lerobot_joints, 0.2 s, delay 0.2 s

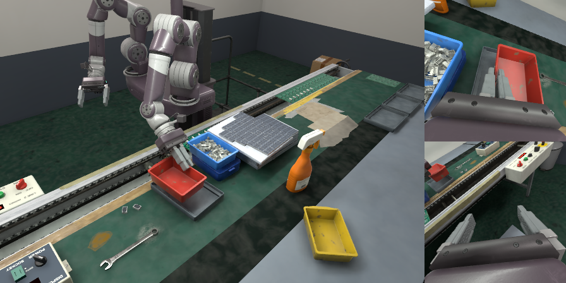R joints 12 -15 63 123 -70 -57 -166, 350 -71 883, 52 69 -50, 77 -64 -7, 94. L joints 27 -14 74 93 86 -46 153, 296 489 861, -1 80 -61, 99 9 10, 9. Torso joints 599. Camera 759 1053 1474, -58 -57 -58, -72 69 4
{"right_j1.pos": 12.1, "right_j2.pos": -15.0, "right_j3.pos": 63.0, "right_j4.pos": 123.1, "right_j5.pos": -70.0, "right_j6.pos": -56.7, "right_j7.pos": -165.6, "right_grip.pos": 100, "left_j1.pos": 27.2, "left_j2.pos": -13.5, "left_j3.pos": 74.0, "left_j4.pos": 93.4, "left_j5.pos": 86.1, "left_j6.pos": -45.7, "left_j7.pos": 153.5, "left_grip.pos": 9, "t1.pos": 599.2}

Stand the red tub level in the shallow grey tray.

{"right_j1.pos": 12.1, "right_j2.pos": -14.7, "right_j3.pos": 64.1, "right_j4.pos": 122.3, "right_j5.pos": -69.6, "right_j6.pos": -56.9, "right_j7.pos": -166.3, "right_grip.pos": 100, "left_j1.pos": 32.4, "left_j2.pos": -12.2, "left_j3.pos": 75.3, "left_j4.pos": 95.4, "left_j5.pos": 75.4, "left_j6.pos": -44.1, "left_j7.pos": 161.4, "left_grip.pos": 0, "t1.pos": 603.3}
